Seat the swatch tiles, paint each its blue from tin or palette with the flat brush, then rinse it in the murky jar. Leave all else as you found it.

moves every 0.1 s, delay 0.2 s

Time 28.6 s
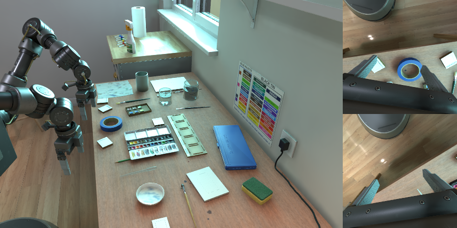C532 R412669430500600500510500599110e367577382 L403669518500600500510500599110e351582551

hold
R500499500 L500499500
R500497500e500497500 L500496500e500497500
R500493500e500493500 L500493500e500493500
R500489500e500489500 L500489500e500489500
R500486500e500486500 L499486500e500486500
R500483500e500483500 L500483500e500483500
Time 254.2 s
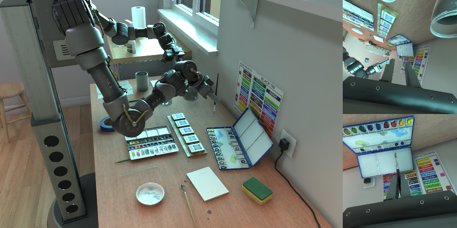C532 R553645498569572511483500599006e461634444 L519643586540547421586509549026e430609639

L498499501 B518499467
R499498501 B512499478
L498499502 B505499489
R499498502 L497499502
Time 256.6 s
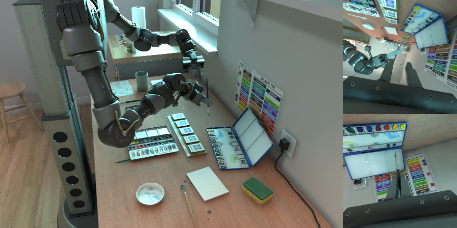C532 R543648506574559533464494593006e453635431 L533636544519535408598498519030e461614625

R482501532506484499500 L492491469496506495500
R486501526505487500500 L493493476497505496500
R491501518503491500500 L495494482498503496500
R496501509501495500500 L498497490499502498500
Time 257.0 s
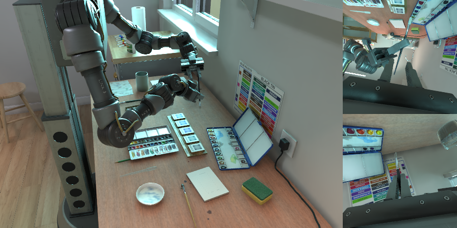C532 R535649521565554553443488582006e453635431 L529632530512528405599491510030e464616617

hold
hold
hold
R500499500
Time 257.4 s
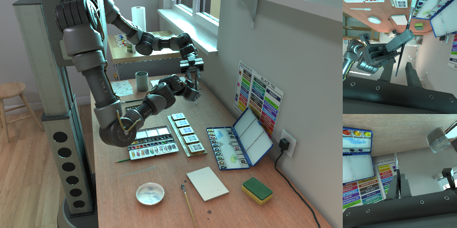C532 R532649526561552560437486576006e455635431 L528631525510526404599488506030e465616615

L500500499
L501502493
L501504486
L502505482
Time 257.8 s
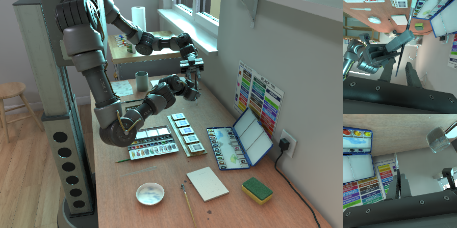C532 R532649526561552560437486576006e455635431 L528631525510526404599488507030e465616615

L502504484
L502502490
L500501496
hold
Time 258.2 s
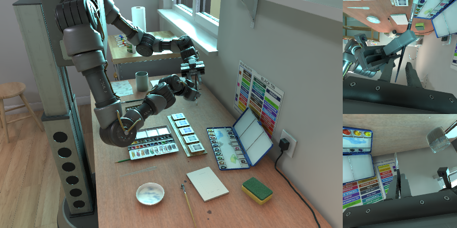C532 R533649526561552560437486576006e455635431 L528632519509526404599488506030e466616610

L499500501499500500470
hold
hold
hold
